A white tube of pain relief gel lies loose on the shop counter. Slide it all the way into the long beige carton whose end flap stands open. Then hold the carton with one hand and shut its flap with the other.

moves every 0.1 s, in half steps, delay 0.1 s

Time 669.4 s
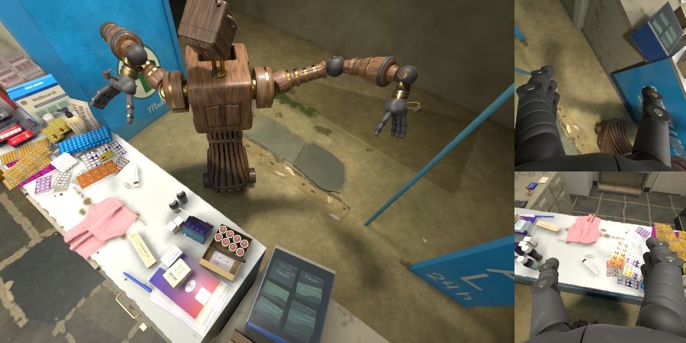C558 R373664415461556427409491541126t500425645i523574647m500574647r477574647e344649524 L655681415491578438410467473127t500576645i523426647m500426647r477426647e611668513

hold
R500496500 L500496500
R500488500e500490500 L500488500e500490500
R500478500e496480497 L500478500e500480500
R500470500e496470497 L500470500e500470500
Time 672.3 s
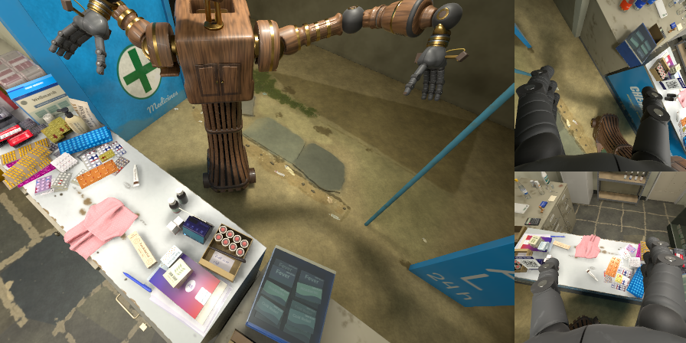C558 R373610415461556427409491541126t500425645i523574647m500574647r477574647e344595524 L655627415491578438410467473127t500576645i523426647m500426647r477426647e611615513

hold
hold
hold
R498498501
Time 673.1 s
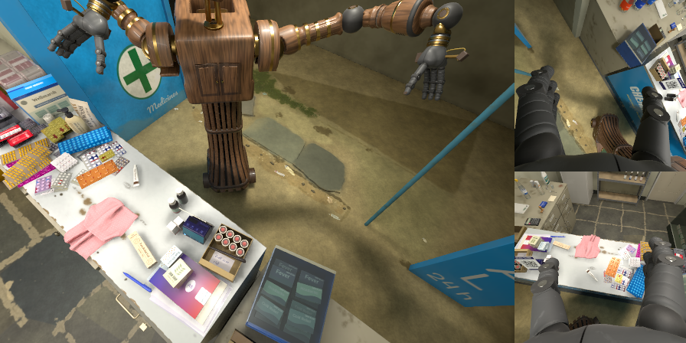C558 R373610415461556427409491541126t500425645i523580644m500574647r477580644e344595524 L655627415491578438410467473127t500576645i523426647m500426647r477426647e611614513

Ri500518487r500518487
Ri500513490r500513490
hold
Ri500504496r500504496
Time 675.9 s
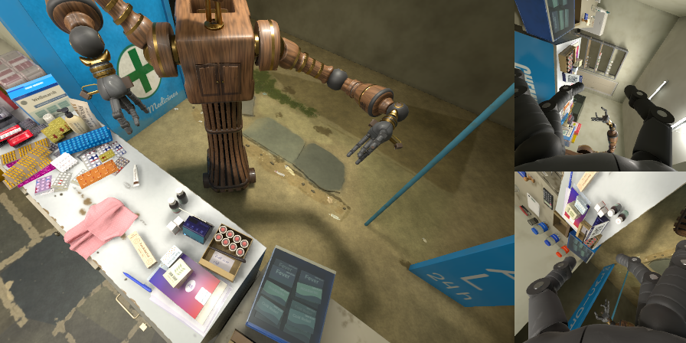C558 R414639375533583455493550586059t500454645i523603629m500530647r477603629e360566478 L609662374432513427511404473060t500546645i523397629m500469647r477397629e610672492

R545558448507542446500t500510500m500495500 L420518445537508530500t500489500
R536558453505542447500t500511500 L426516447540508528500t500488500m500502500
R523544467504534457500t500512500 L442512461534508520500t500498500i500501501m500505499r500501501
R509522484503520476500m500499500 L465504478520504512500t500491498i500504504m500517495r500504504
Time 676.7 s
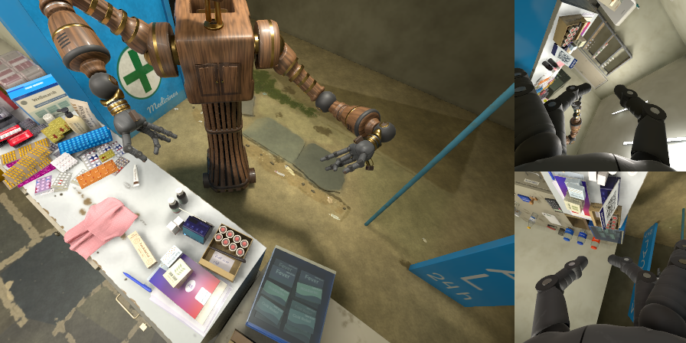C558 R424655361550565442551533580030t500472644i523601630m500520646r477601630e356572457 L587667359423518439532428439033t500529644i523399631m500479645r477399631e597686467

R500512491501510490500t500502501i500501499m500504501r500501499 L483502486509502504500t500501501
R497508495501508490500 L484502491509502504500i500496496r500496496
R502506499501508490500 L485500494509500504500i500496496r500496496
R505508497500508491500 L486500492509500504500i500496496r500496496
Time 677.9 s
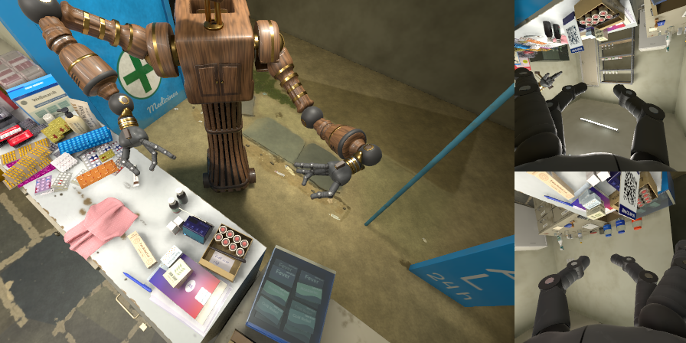C558 R414671356533547418594489532031t500475645i523602629m500524647r477602629e344589448 L556670339414532460540492409040t500529645i523402633m500472646r477402633e576683438

R440542519509558461500 L390500453567494514500
R435542524511560462500 L387502455568490511500
R435544531513560461500 L384502458568488508500
R438544536511558462500 L389502463566486508500i500496496r500496496
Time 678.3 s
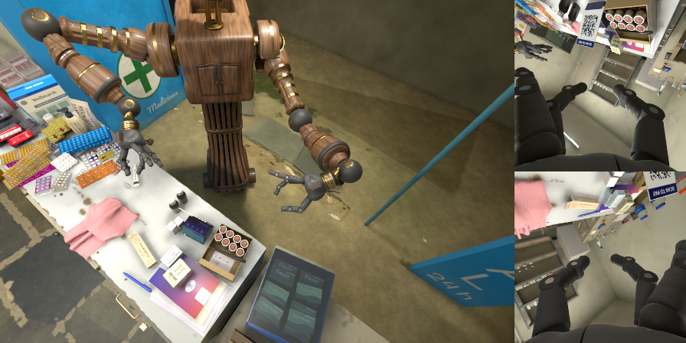C558 R400681360508548413590459486031t500475645i523602629m500524647r477602629e335603448 L530671329412540475542543420040t500529645i523402633m500472646r477402633e559674423

R440544540512558464500 L395502466562484505500
R443544542514558463500 L408500473554484503500
R446546543513558461500 L425500479542484502500
R454544541511556462500 L447500486530486500500i500496496r500496496
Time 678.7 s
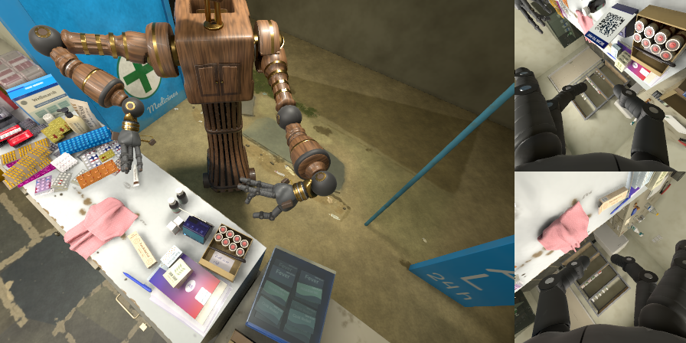C558 R386691369486557419559439447031t500475645i523602629m500524647r477602629e327618452 L508672322412546484547574452040t500529645i523403634m500472646r477403634e544662415

R463540541511550466500 L466498491520492498500
R470536537511546469500 L478498494513494500500
R477530533510542472500e494530510 L490500499
R481528528510536476500e500502500 Lr500496497
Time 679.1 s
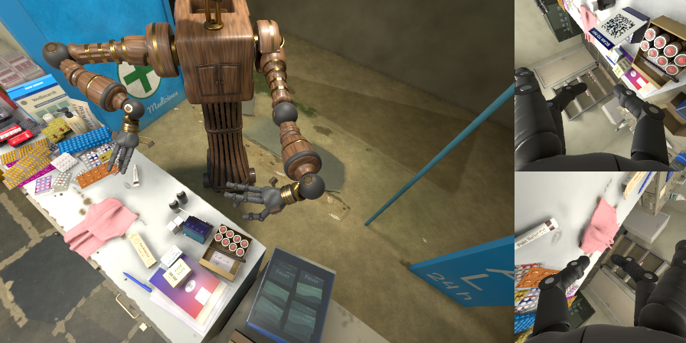C558 R378701377474569432517434427031t500475645i523602629m500524647r477602629e322636458 L501672320414548485550580467040t500529645i523403634m500472646r477403634e539656413

R483528523509534479500e494558522 Li500496497
R482534526510542472500e495558516 L499500498
R482540530513552466500e499514507 Lr500496496
R484542534516556462500e501518502 Li500496496
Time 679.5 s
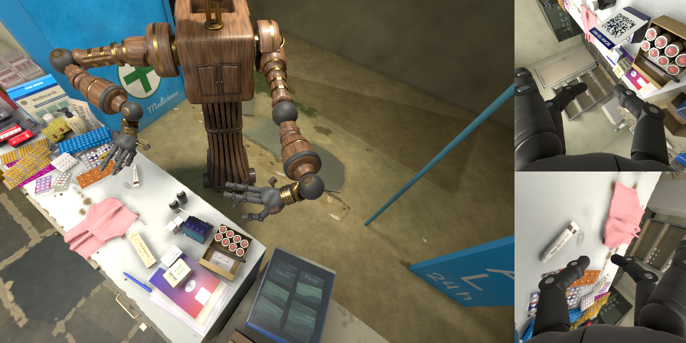C558 R374708384470579447480441422031t500475645i523602629m500524647r477602629e322644461 L500672319414548485550580466040t500529645i523401633m500472646r477401632e539655412

R491540530518558463500e499560519 Lr500496497
R495536523521558463500e507602521 Li500496497
R496534518521558463500e509584513
R498526513522558465500e511552503 L500498500r500499499
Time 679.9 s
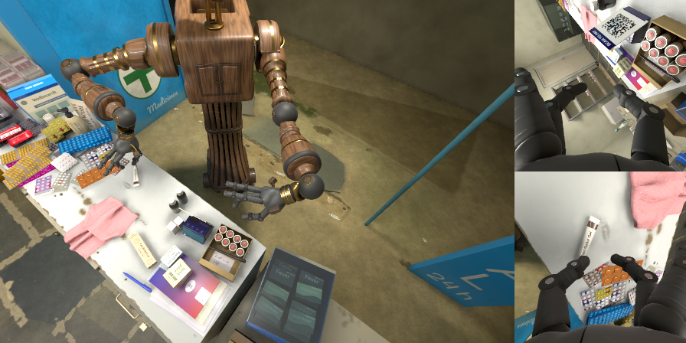C558 R373718390478593472433464435031t500475645i523602629m500524647r477602629e322656464 L501672320414548485550580466040t500529645i523400631m500472646r477398630e539656412

R498518508525554466500 Li500499499
R500510504524546469500
R498502501522538474500
R499498498514524483500
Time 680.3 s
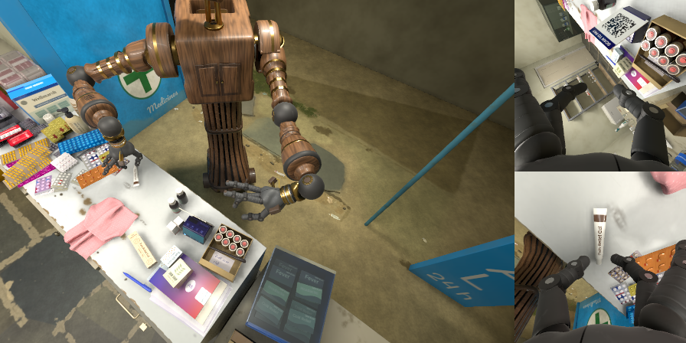C558 R373721392495600495407494463031t500475645i523602629m500524647r477602629e324664464 L501672320414548485550580466040t500529645i523398629m500472646r477398629e539656412

R499498498506510494500
R498500501
hold
hold
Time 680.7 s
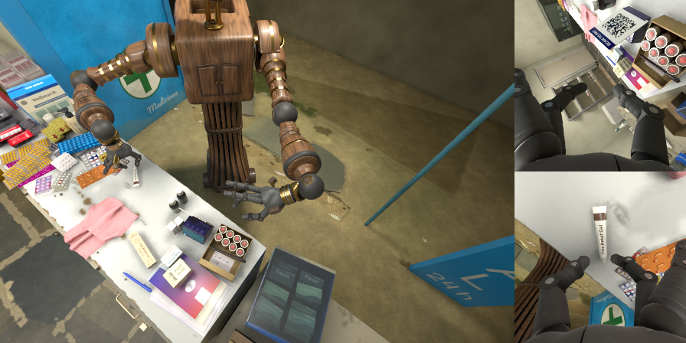C558 R373722392500600501404501471031t500475645i523602629m500524647r477602629e325668463 L501672320414548485550580466040t500529645i523398629m500472646r477398629e539656412

hold
hold
R498498501 L498498501
R499498503
hold
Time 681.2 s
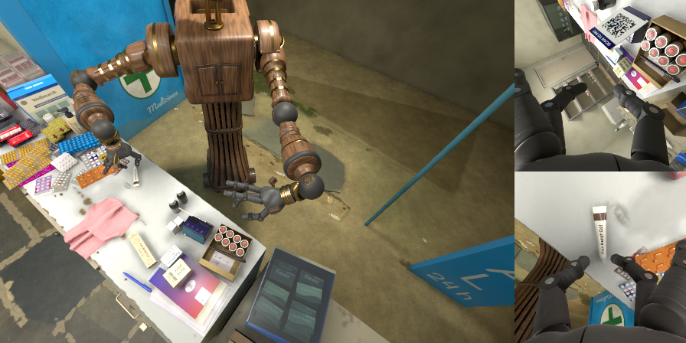C558 R372721392500600500404500471031t500475645i523602629m500524647r477602629e325667463 L501672320414548485550580466040t500529645i523398629m500472646r477398629e539656412

L499498503
hold
R499506498
R499524498
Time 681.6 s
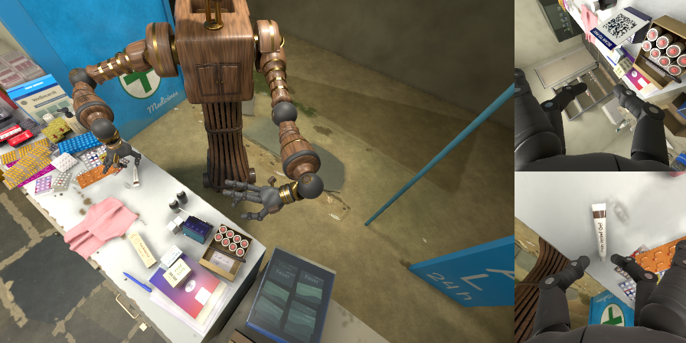C558 R372721393500600500404500471031t500475645i523602629m500524647r477602629e325667464 L500672320414548485550580466040t500529645i523398629m500472646r477398629e538656412

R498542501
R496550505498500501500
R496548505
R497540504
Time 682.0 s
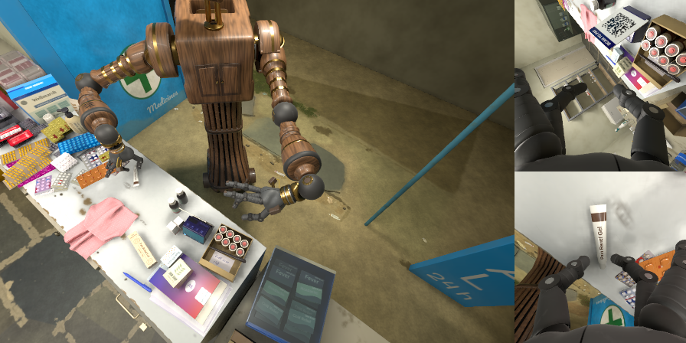C558 R372729392500600500404500470031t500475645i523602629m500524647r477602629e327674466 L501672319414548485550580466040t500529645i523398629m500472646r477398629e539656412

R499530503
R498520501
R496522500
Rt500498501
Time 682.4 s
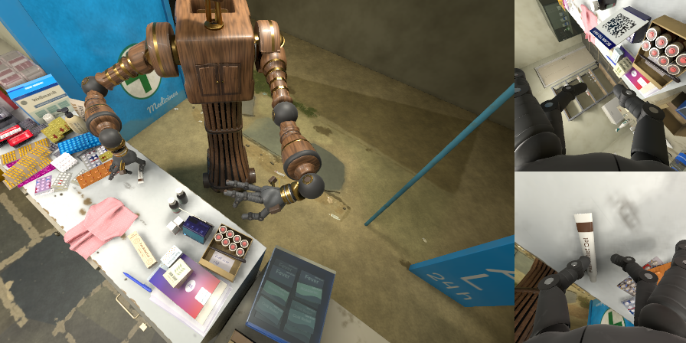C558 R372735393501600499405500470030t500476644i523602629m500524647r477602629e329680467 L501672320414548485550580466040t500529645i523398629m500472646r477398629e539656412

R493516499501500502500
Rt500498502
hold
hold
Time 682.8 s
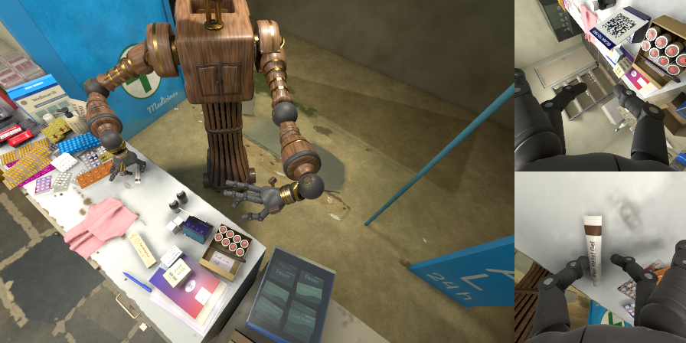C558 R372737393501600500405501470032t500474645i523602629m500523646r477602629e330682468 L500672320414548485550580466040t500529645i523398629m500472646r477398629e539656412

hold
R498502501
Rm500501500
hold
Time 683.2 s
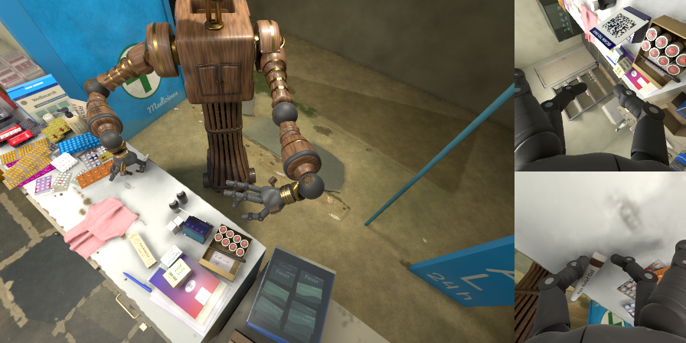C558 R372737393500600500405500470032t500474645i523602629m500524647r477602629e330682468 L501672320414548485550580466040t500529645i523398629m500472646r477398629e539656412

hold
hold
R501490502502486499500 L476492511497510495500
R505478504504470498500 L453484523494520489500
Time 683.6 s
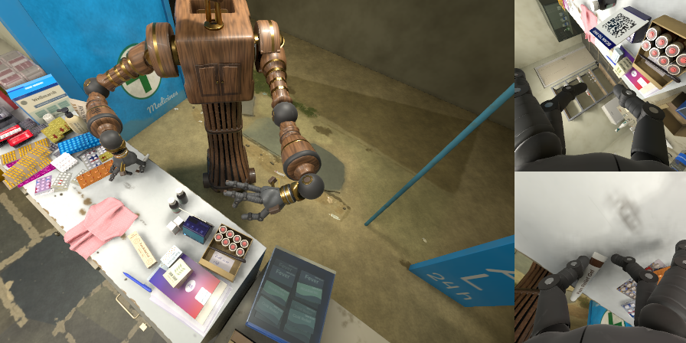C558 R372737393500600500405500470033t500474645i523602629m500524647r477602629e330681468 L501672320414548485550580466040t500529645i523398629m500472646r477398629e539656412

R505482504505458497500t500501500 L444480526491524487500
R506492506507450496500 L448482526492524489500
R508498507507446496500 L461486521494518489500
R508498507506444494500 L475490516496512493500
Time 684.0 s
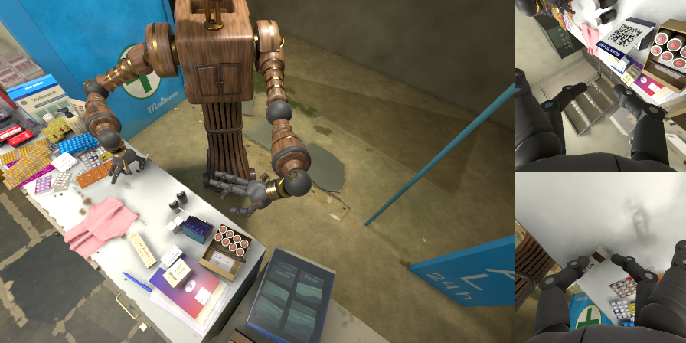C558 R373734394502600504418504443033t500474646i523602629m500524647r477602629e330682466 L490668325416555496550573453040t500529645i523398629m500472646r477398629e532653411

R507498505506444494500 L487496509498508496500
R506498506505444493500
R506496506504444491500 L499498503500500500500
R503496505502442492500 L498498501
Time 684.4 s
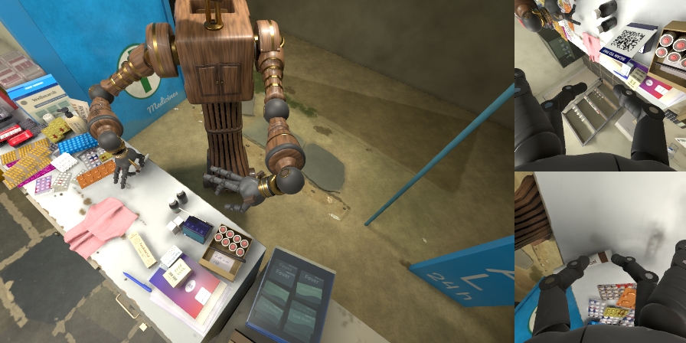C558 R375734395504599510450511414032t500474645i523602629m500524647r477602629e334687465 L486667327418558500549570449040t500529645i523398629m500472646r477398629e530651411

R500496504502442492500 L499500498
R501494506502442492500
R501492506501442490500
R501492506500440488500
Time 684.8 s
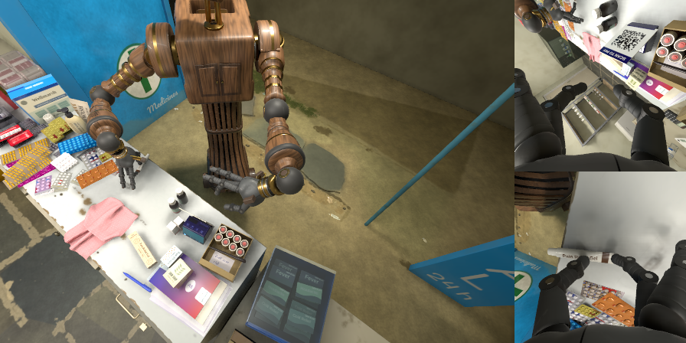C558 R375733396505599514493514401032t500474645i523602629m500524647r477602629e334688464 L486667327418558500550570449040t500529645i523398629m500472646r477398629e530651411

R502494508500440487500
R505494509500440487500
R504492511500440487500
R502492512499440485500
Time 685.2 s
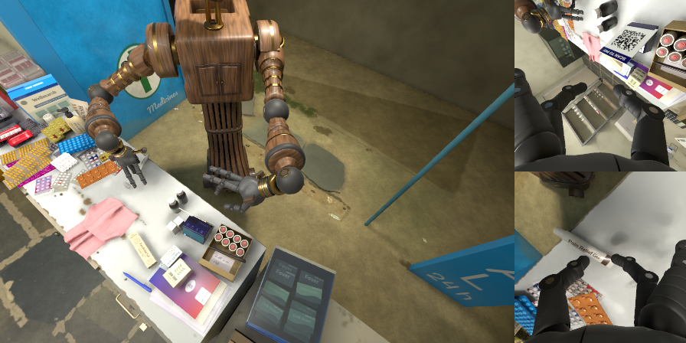C558 R375732398507598517539513409032t500474645i523602629m500524647r477602629e333686464 L486667327418558500550570449040t500529645i523398629m500472646r477398629e530652411

R504490516499438485500
R504488520499438485500
R503482521500440487500
R501478522500442488500
